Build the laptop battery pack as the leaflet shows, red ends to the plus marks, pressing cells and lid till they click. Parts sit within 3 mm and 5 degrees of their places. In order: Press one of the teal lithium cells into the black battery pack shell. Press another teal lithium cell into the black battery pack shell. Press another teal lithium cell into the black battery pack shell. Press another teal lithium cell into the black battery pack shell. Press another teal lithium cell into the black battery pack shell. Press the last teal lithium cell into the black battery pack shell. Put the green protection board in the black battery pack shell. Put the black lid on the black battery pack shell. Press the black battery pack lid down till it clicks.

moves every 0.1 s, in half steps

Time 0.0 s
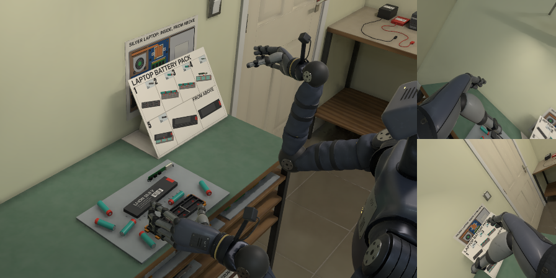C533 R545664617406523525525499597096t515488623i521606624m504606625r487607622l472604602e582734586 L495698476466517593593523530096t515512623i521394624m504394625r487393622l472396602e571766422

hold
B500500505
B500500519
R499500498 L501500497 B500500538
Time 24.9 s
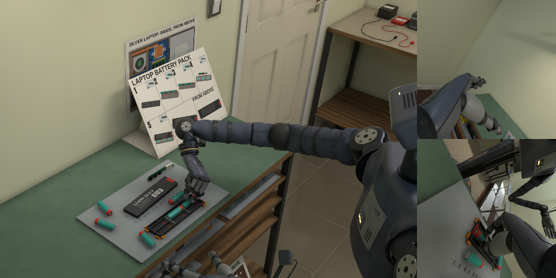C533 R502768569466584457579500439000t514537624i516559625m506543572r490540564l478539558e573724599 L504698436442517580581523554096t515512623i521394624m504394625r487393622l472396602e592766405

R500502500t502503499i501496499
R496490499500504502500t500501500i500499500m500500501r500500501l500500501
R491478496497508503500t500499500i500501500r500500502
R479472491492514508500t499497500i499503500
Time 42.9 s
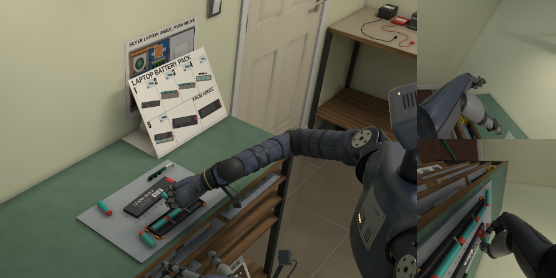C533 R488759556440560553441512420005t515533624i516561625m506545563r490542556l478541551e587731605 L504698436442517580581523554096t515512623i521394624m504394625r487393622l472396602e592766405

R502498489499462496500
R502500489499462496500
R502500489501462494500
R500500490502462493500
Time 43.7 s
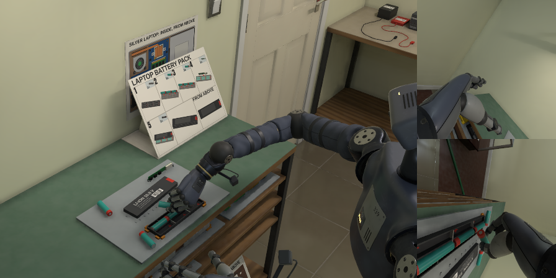C533 R488760550426565515494516402005t515533624i516561625m506545563r490542556l478541551e587718611 L504698436442517580581523554096t515512623i521394624m504394625r487393622l472396602e592766405

R497500486502462491500
R497500486504462491500
R499502488504462493500
R499500486504462493500
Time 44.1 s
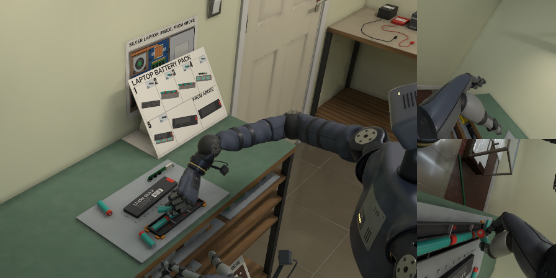C533 R487760547429570496522518404004t515533624i516561625m506545563r490542556l478541551e583718608 L504698436442517580581523554096t515512623i521394624m504394625r487393622l472396602e592766405

R499502486506462490500
R497502486508462490500
R495502487508462492500
R497504486508464492500
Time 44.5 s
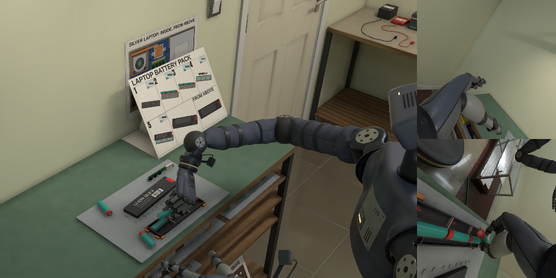C533 R487761543437575481550520416004t515533624i516561625m506545563r490542556l478541551e575719602 L504698436442517580581523554096t515512623i521394624m504394625r487393622l472396602e592766405

R497504486510464491500
R497506488510466491500t503515495r500501500
R497506488510470491500
R498508490509476494500
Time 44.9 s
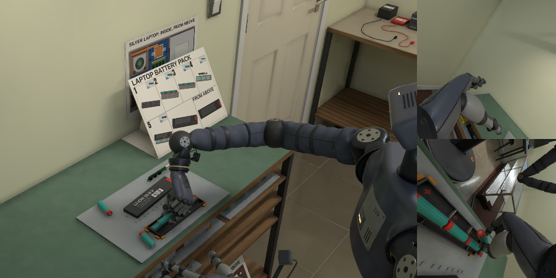C533 R487762540448580471570521432005t516533624i516561625m506545563r490543556l478541551e566718594 L504698436442517580581523554096t515512623i521394624m504394625r487393622l472396602e592766405

R498510492507482496500
R499508496506490499500
R500506498
hold
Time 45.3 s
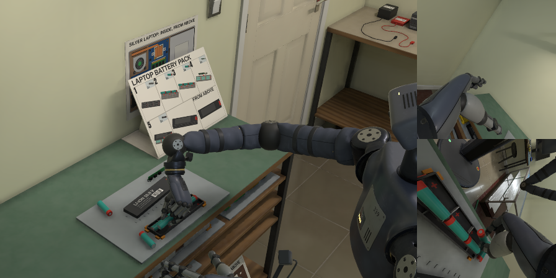C533 R487764539452582470576523440004t516533624i516561625m506545563r490543556l478541551e562718591 L504698436442517580581523554096t515512623i521394624m504394625r487393622l472396602e592766405

hold
hold
R500508500498498500500
R500516500498496500500
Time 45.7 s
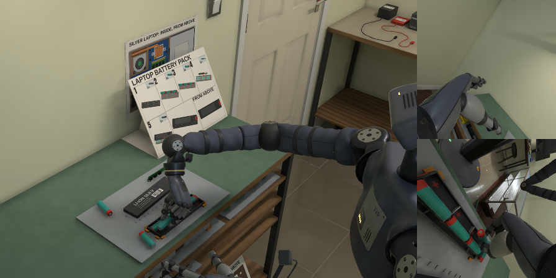C533 R487765539452582469577523440004t516533624i516561625m506545563r490543556l478541551e563718590 L504698436442517580581523554096t515512623i521394624m504394625r487393622l472396602e592766405

R500516500498496500500e500500498
R500510500
R498506499
R498508499
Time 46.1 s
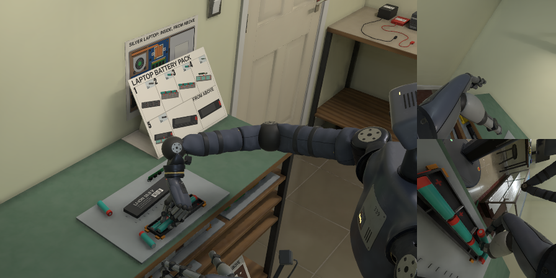C533 R486767539452581468577523441004t516534624i516561625m506545563r490543556l478541551e562718590 L504698436442517580581523554096t515512623i521394624m504394625r487393622l472396602e592766405

R497508497
R497508495t501511497i502488496
R497508495t500504499i500496499
Rt500499500i500501500
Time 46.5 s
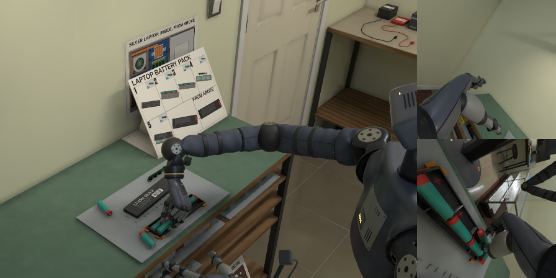C533 R486767538452581468577523441005t515534624i516563626m506545563r490543556l478541551e562718589 L504698436442517580581523554096t515512623i521394624m504394625r487393622l472396602e592766405

R498504499t501497500i500501500
Rt501496500i500501499
hold
Rt501496501
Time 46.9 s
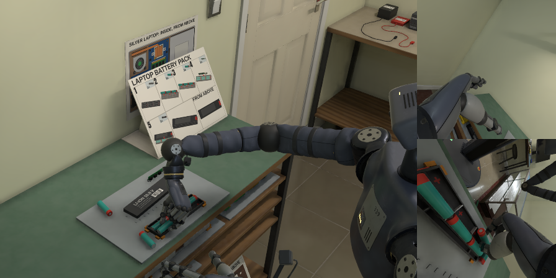C533 R486767538452581468578522441007t515533623i516565625m506545563r490543556l478541551e562719589 L504698436442517580581523554096t515512623i521394624m504394625r487393622l472396602e592766405

Rt501495501
R498502500
R497498503494502493500t501494501
R495492505488502486500
